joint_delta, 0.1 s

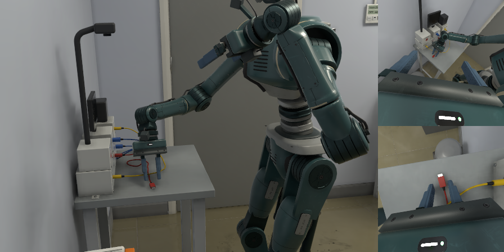R joints 43 9 -54 71 56 -78 -50, 486 24 32, -2 39 -92, 100 6 0, 33. L joints 10 57 44 131 -63 93 -10, 316 280 447, 45 -74 -50, -84 -54 3, 110. Torso joints 485. Base. Camera 554 1237 576, -15 -94 -29, -99 17 -2

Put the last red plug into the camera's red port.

R502494497483503507480500 B500500500
